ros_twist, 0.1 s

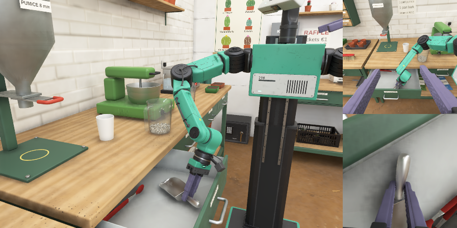R 457 -277 726, 37 -24 -90, 76 -49 44, 17. L 382 80 1290, 7 -93 -35, -100 -8 3, 80. Camera 1154 -49 1246, -89 -37 -28, -38 92 0

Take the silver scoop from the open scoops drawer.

right_twist: {linear: {x: 0.000, y: 0.000, z: 0.000}, angular: {x: 0.00, y: 0.00, z: 0.00}}
right_gripper: {position: 0.000}
left_twist: {linear: {x: 0.000, y: 0.000, z: 0.000}, angular: {x: 0.00, y: 0.00, z: 0.00}}
left_gripper: {position: 0.080}
